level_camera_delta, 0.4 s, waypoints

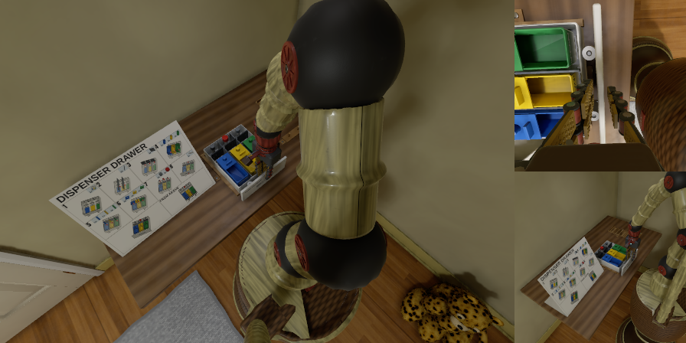R 29 772 426, -1 100 0, 67 1 -75, 22. Base. Camera 862, 0 87 49, 100 0 0

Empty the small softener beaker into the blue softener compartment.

R494466505500500500543 B500500500
